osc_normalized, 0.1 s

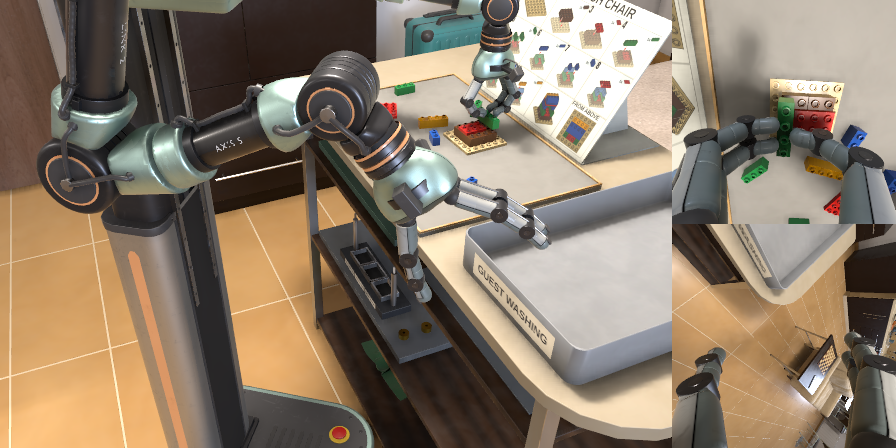R 419 -241 243, 63 -1 -77, 77 9 63, 126, tips 0 -75 146, 12 74 147, -12 74 147. L 389 473 60, 0 0 -100, -78 -62 0, 10, tips 0 14 129, 12 -13 130, -12 -12 131. Base. Camera 433 -827 712, -23 78 -59, 97 26 -3

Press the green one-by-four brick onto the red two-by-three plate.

[0.000, 0.000, 0.000, 0.000, 0.000, 0.000, -1.00, 0.000, 0.000, 0.000, 0.000, 0.000, 0.000, 0.000, 0.000, 0.000, 0.002, 0.000, -0.008, 0.000, 0.000, 0.000, 1.00, 0.000, 0.000, 0.000, 0.000, 0.000, 0.000, 0.000, 0.000, 0.000, 0.000, 0.000, 0.000]
